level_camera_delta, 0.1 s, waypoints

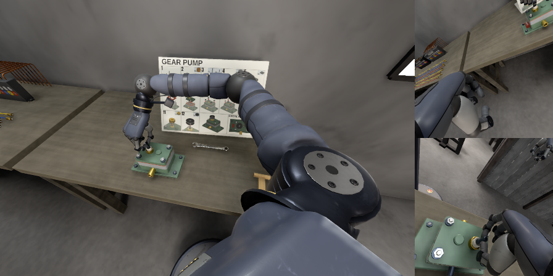R -235 437 352, 0 100 0, -44 0 -90, 0, tips 17 35 106, 21 54 108, 6 45 63, -10 42 57, -23 42 50. L -532 316 -85, 0 100 0, 21 0 -98, 9, tips 18 -30 107, 18 -64 108, 6 -43 74, -10 -40 66, -22 -39 60. Base. Head -42 48. Camera 1415, 0 74 67, 100 0 0

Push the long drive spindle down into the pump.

R501505501499500501501t503507497i499493496m500500500r500500500l501500500 L501501501500500500501t500500500i499500499m501500500r500500500l500500500 B500500500 E504501
